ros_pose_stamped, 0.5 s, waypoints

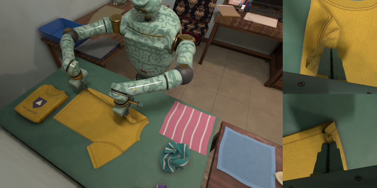R 545 -219 809, -21 0 -98, -98 0 21, 3. L 603 129 857, -17 1 -99, 99 -1 -17, 2. Base. Camera 962 391 1541, -57 -29 -77, -48 87 3
right_pose: {position: {x: 0.5450, y: -0.2189, z: 0.8089}, orientation: {x: 0.704, y: -0.703, z: -0.073, w: 0.074}}
right_gripper: {position: 0.0034}
left_pose: {position: {x: 0.6028, y: 0.1285, z: 0.8573}, orientation: {x: -0.707, y: -0.701, z: 0.059, w: 0.063}}
left_gripper: {position: 0.0020}
base: {forward: 0.0000, left: 0.0000, turn_left: 0.000}

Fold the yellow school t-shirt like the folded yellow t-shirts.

right_pose: {position: {x: 0.5579, y: -0.2195, z: 0.7930}, orientation: {x: 0.702, y: -0.701, z: -0.086, w: 0.084}}
right_gripper: {position: 0.0054}
left_pose: {position: {x: 0.6407, y: 0.1287, z: 0.8129}, orientation: {x: -0.706, y: -0.701, z: 0.067, w: 0.070}}
left_gripper: {position: 0.0043}
base: {forward: 0.0000, left: -0.0001, turn_left: 0.000}
